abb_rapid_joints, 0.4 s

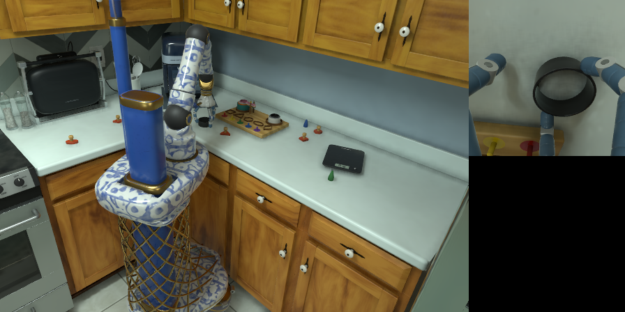R joints 1 27 14 115 -11 39 -28, 464 79 32, 0 -1 -100, 67 75 0, 87, tips 0 -57 147, 42 24 147, -43 25 147. Torso joints 580. Base. Camera -1049 -700 795, 81 32 -50, 40 -92 4
MoveAbsJ [0.7,26.6,14.3,115.3,-10.6,39.1,-27.8], vmax, fine, tool0;
g_MoveTo 87.3;
Set_thumb [0.0,-56.6,146.5];
Set_index [42.2,24.3,146.8];
Set_middle [-42.8,25.0,146.9];
Set_torso [579.6];
Set_base [0.0,0.0,0.0];

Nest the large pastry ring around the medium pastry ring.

MoveAbsJ [2.4,24.2,15.0,114.0,-9.4,42.8,-30.1], vmax, fine, tool0;
g_MoveTo 72.3;
Set_index [34.4,23.8,146.0];
Set_middle [-34.9,24.6,146.1];
